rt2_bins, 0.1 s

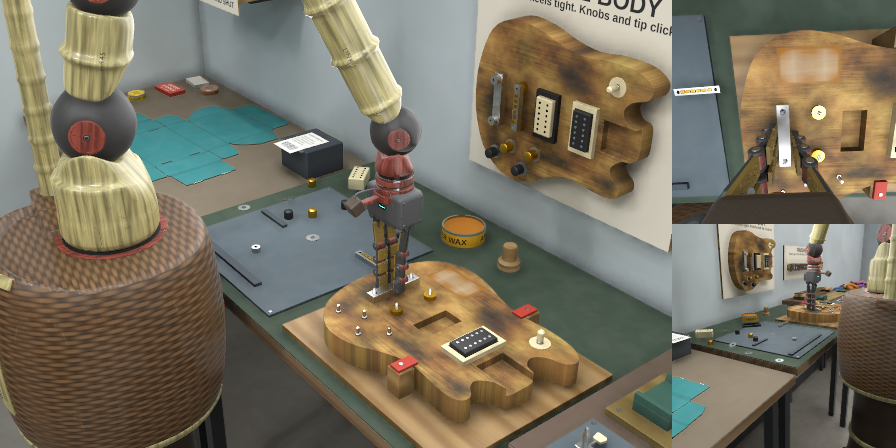R 466 -179 906, 0 0 -100, 16 -99 0, 19. Base. Camera -166 -1270 1695, 38 79 -47, 90 -44 -2

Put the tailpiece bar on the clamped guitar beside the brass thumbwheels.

0 128 129 127 128 128 128 198 128 128 128
